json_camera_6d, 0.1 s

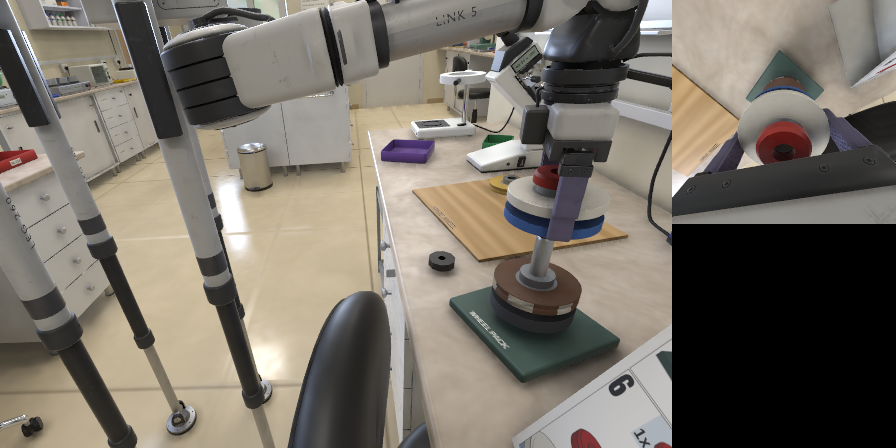R 251 -20 410, 8 88 47, -35 47 -81, 99. Base. Camera 1140, -8 -88 -47
{"arm": {"position": [0.251, -0.020, 0.410], "rotation": [0.934, 0.095, -0.344, -0.347, 0.465, -0.814], "gripper": 0.099}, "base": [0.000, 0.000, 0.000]}

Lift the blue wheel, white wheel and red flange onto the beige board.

{"arm": {"position": [0.258, -0.057, 0.427], "rotation": [0.935, 0.097, -0.343, -0.347, 0.464, -0.815], "gripper": 0.089}, "base": [0.000, 0.000, 0.000]}
